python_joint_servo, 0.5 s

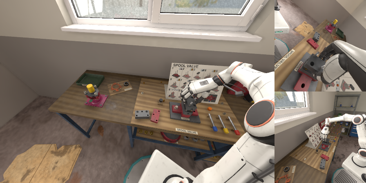R joints -1 23 87 -2 108 -157, 551 120 159, -1 0 -100, -45 89 1, 49, tips 22 31 176, 29 102 178, 6 102 178, -18 101 173, -39 98 155. Torso joints 471. Base. Camera 8 203 687, 56 40 -73, 58 -82 0
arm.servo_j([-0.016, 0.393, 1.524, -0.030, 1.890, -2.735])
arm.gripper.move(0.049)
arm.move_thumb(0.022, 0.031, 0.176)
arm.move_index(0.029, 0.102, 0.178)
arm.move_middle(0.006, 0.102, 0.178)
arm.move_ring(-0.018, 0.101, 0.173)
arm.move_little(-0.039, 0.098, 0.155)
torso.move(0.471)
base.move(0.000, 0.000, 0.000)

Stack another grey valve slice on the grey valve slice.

arm.servo_j([-0.015, 0.414, 1.561, 0.006, 1.821, -2.739])
arm.gripper.move(0.034)
arm.move_thumb(0.021, 0.070, 0.164)
arm.move_index(0.029, 0.079, 0.172)
arm.move_middle(0.006, 0.089, 0.174)
arm.move_ring(-0.018, 0.096, 0.172)
